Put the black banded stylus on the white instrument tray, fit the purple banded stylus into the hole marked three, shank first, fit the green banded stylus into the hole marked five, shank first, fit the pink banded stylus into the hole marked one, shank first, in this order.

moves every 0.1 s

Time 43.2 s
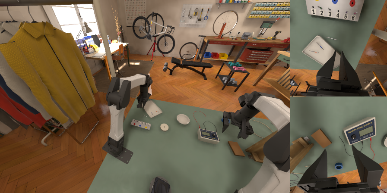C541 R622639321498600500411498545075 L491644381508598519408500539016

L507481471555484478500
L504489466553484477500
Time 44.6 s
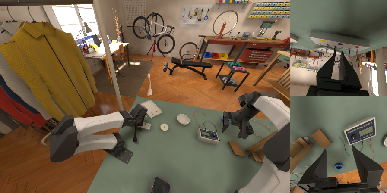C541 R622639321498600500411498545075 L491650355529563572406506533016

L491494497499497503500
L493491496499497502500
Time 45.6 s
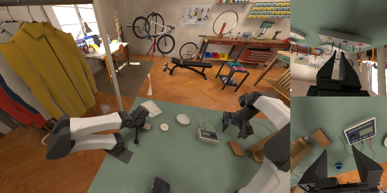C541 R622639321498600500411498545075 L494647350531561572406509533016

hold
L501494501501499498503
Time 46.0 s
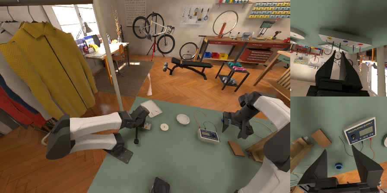C541 R622639321498600500411498545075 L494647350531561573406509533019

L516508511
L514514513500502496500
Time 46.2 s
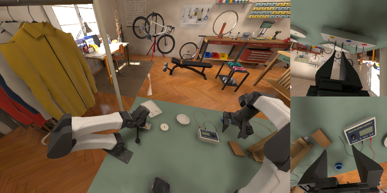C541 R622639321498600500411498545075 L495647352533559574406511533019

L508518511499501499500
L504517508498500501500
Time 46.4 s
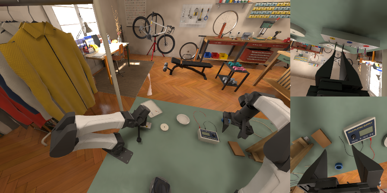C541 R622639321498600500411498545075 L497648354534558574406513532019

L500519503
hold
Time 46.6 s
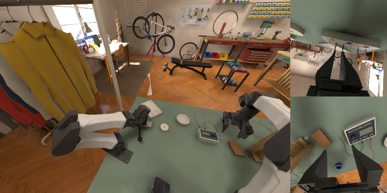C541 R622639321498600500411498545075 L497648355533557575406513532019

L496518497
hold
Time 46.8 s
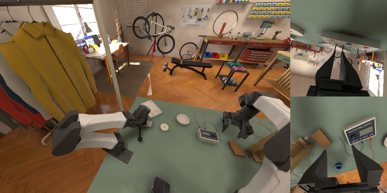C541 R622639321498600500411498545075 L498648355534557575406514532019

hold
L499506497497502504500
L501497499498503503500
L500491501498504504500
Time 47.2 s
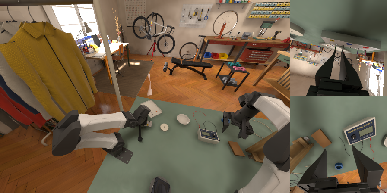C541 R622639321498600500411498545075 L498649356534557575406514532019

L497486501498505505500
L495484503498505506500
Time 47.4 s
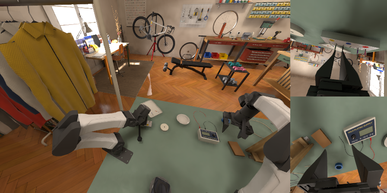C541 R622639321498600500411498545075 L498648356534558574406513533019

L493486503497506506500
L491493501496505507500
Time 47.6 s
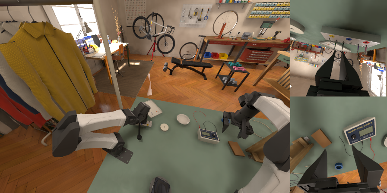C541 R622639321498600500411498545075 L497645357534558574407511534019

L491498499496505507500
hold
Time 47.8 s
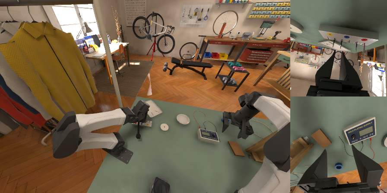C541 R622639321498600500411498545075 L496644358533560573407509534019

hold
L498498498498503503500
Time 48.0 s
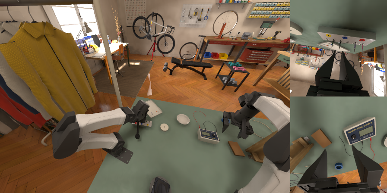C541 R622639321498600500411498545075 L495645357532562572407508536019

hold
L501497500
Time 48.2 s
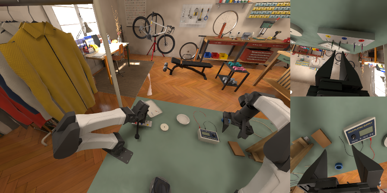C541 R622639321498600500411498545075 L495645357532562571407507536019

L505499503501502499500
L509503506503502497500
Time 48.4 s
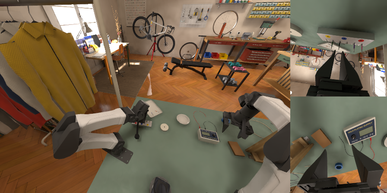C541 R622639321498600500411498545075 L495646357532562571407507536019

L510506508504502496500
L510511509
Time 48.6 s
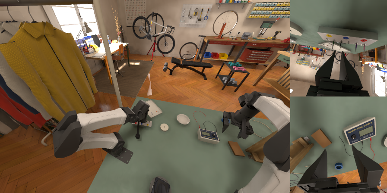C541 R622639321498600500411498545075 L496646358534560572407508537019

L507517506
L504518504501501499500
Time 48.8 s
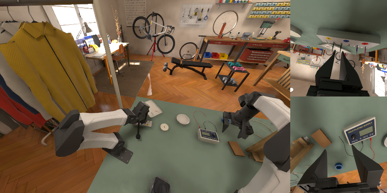C541 R622639321498600500411498545075 L496648359534560573407508537019

L503516502500501500500
L501513502
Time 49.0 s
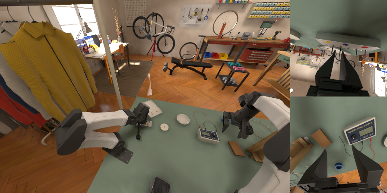C541 R622639321498600500411498545075 L496650359533560572407508536019

L501510502500501500500
hold
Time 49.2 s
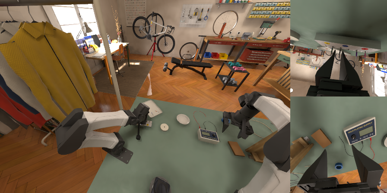C541 R622639321498600500411498545075 L496651359533560573407508536019

hold
hold
L497506497498501502500
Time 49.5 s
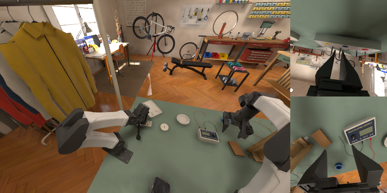C541 R622639321498600500411498545075 L496651359533560573407508536019

L493507495497500504500
L491508494497500505493
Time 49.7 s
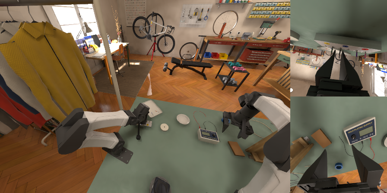C541 R622639321498600500411498545075 L496651359533560573407508536017

hold
L492506495498500504495
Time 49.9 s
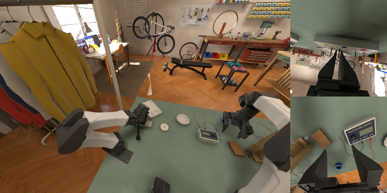C541 R622639321498600500411498545075 L496652358532561572407507536004

L495504498499500502500
L497502500
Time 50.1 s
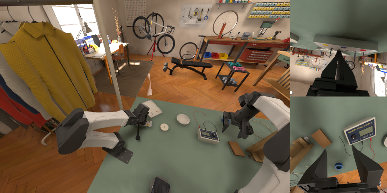C541 R622639321498600500411498545075 L495652358532562572407507536004

L497501500500500501495
hold
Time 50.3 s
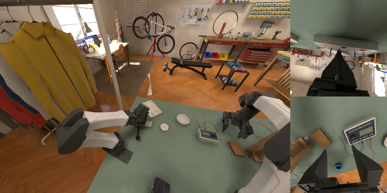C541 R622639321498600500411498545075 L495652359532562572407507536002

L498501499
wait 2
L498495499
L497489499499500501500
L496484497
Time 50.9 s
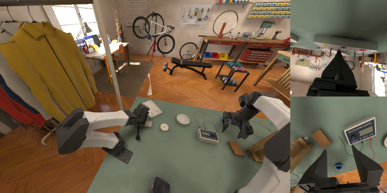C541 R622639321498600500411498545075 L495652359532562572407507536002

L495478496498500501500
L496476493496500499500
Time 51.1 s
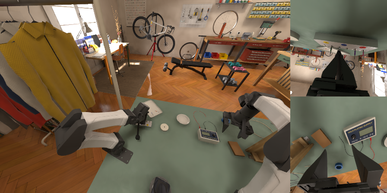C541 R622639321498600500411498545075 L495650359532562572407507536002

L498476491492499497500
L501479491485498495500
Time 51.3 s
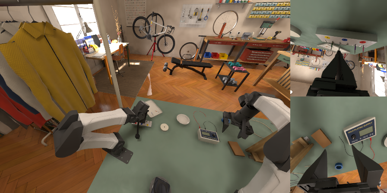C541 R622639321498600500411498545075 L495647359532562572407507536002

L505481495477495493500
L507483504469490491500
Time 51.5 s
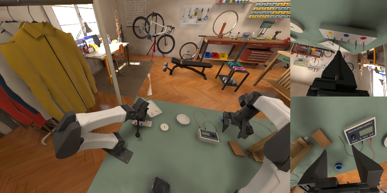C541 R622639321498600500411498545075 L495643359533565569407512534002

L509488513461485490500
L510494521455480488500
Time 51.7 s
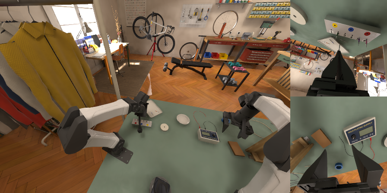C541 R622639321498600500411498545075 L496640363531573561405520525002

L511498526449476486500
L512503530446473484500
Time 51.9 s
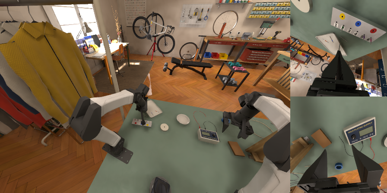C541 R622639321498600500411498545075 L497639369529582550404528510002

L514506533444472482500
L515511534444471482500
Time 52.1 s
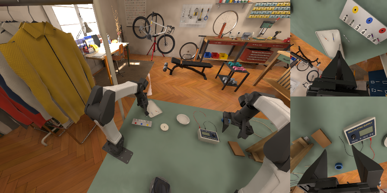C541 R622639321498600500411498545075 L498640378529589535407534490002

L515516533445472482500
L515521532449474483500
